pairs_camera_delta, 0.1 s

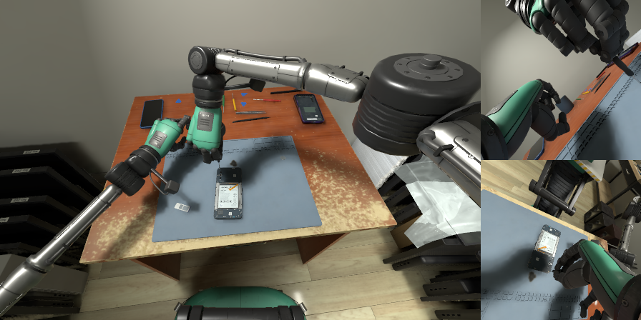R -58 -17 526, 6 43 90, -21 89 -41, 0, tips 16 37 124, 21 49 122, 4 49 120, -9 33 67, -19 34 62. L -159 -83 604, 24 -20 95, -37 88 29, 10, tips 17 -29 107, 18 -65 108, 7 -44 74, -10 -41 65, -21 -40 59. Base. Head 0 44. Camera 1257, 0 -60 -80

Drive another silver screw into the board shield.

R: thumb thumb_x=+1 thumb_y=+8 thumb_z=-2 index index_x=+0 index_y=-3 index_z=-1 middle middle_x=+1 middle_y=-3 middle_z=-1 ring ring_x=+0 ring_y=-1 ring_z=+1 little little_x=+0 little_y=+0 little_z=+0 | L: rotation rx=-0.1 ry=+0.0 rz=+0.0 grip=-1 index index_x=+0 index_y=+0 index_z=+0 middle middle_x=+0 middle_y=+0 middle_z=+0 ring ring_x=+0 ring_y=+0 ring_z=+0 little little_x=+0 little_y=+0 little_z=+0 | base forward=+0 left=+0 turn_left=+0.0 | head pan=+0.1 tilt=+0.0
